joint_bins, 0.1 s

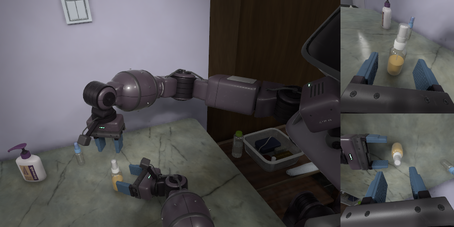R joints 132 64 -60 78 88 -106 151, 866 -214 182, 1 -1 -100, 95 -31 1, 46. L joints 121 31 -83 90 -16 -56 -83, 831 -193 59, 86 -51 -8, -51 -86 0, 70. Torso joints 14. Camera 750 436 664, -10 -85 -51, -99 14 -5

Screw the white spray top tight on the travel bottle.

128 128 128 128 128 128 128 123 128 132 129 139 130 121 125 190 128
